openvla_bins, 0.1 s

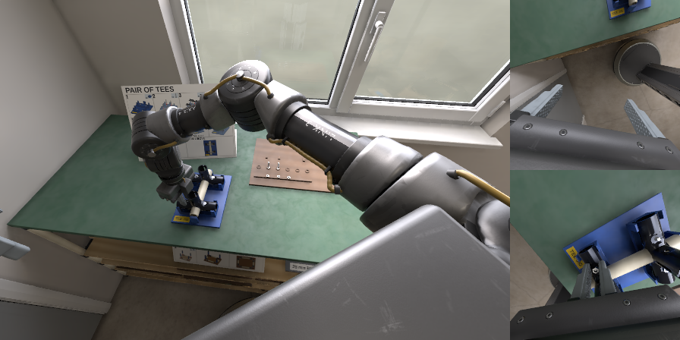R -231 97 668, 0 64 77, 38 -71 59, 15. L -420 100 334, 0 63 78, 82 44 -36, 110. Base. Camera 655, 0 -63 -77

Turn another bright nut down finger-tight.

128 129 128 128 100 93 34 128 128 128 128 128 128 255 128 128 128
